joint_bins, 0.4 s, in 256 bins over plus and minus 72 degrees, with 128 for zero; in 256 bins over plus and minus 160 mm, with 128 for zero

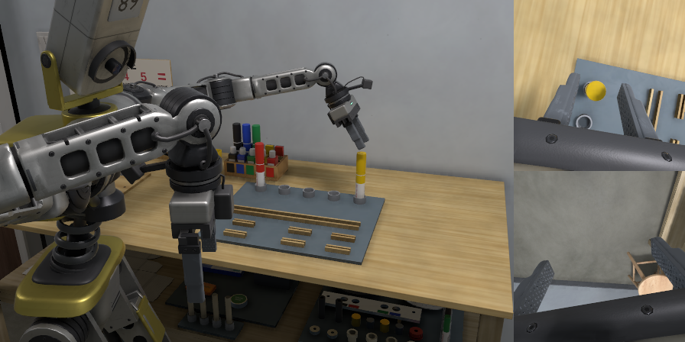R joints 10 110 12 120 118 -98 32, 301 -364 1127, 0 0 -100, 0 100 0, 110. L joints 77 57 -63 61 -96 71 -16, 611 440 1012, 48 -15 -86, -30 -95 0, 44. Torso joints 427. Base. Camera 423 -987 1524, -7 92 -38, 100 6 -4

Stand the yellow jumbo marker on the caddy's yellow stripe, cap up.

128 128 128 128 128 128 128 255 122 127 128 126 129 122 126 101 128 128 128 128
